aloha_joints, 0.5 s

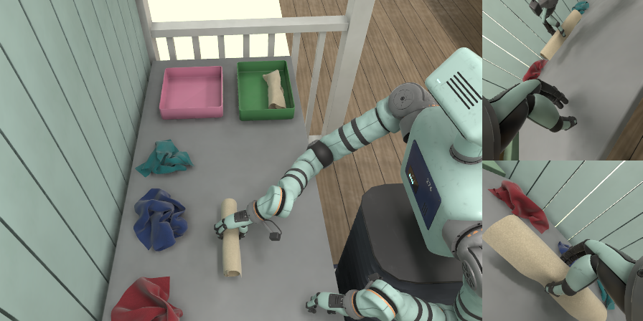R joints 51 13 -41 90 27 -96 84, 583 -2 78, 24 1 -97, 97 1 24, 41, tips 13 9 105, 17 62 106, 3 63 106. L joints -9 2 -3 144 44 -104 22, 339 201 37, 8 -3 -100, -96 26 -9, 27, tips 13 -20 104, 18 -59 106, 3 -60 105. Torso joints 237. Base. Camera 542 549 1067, 0 -65 -76, -100 2 -2
[-0.165, 0.038, -0.053, 2.517, 0.762, -1.817, 0.392, 0.34, 0.013, -0.020, 0.104, 0.018, -0.059, 0.106, 0.003, -0.060, 0.105, 0.897, 0.218, -0.716, 1.572, 0.477, -1.680, 1.464, 0.51, 0.013, 0.009, 0.105, 0.017, 0.062, 0.106, 0.003, 0.063, 0.106, 0.237, 0.000, 0.000, 0.000]

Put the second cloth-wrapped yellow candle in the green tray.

[-0.165, 0.039, -0.053, 2.514, 0.760, -1.815, 0.391, 0.34, 0.013, -0.020, 0.104, 0.018, -0.059, 0.105, 0.003, -0.060, 0.105, 0.792, 0.274, -0.646, 1.838, 0.539, -1.878, 1.479, 0.33, 0.014, 0.031, 0.101, 0.018, 0.049, 0.103, 0.003, 0.055, 0.104, 0.237, 0.000, 0.000, 0.000]
